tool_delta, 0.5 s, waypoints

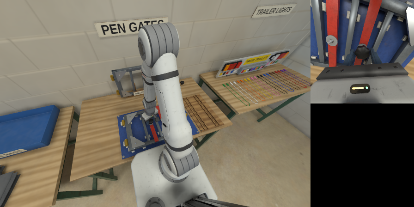R -36 703 398, 0 100 0, -78 0 -62, 47. Base. Camera 776, 0 78 63, 100 0 0

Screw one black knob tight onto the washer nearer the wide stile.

R500500500500500438505 B500500500
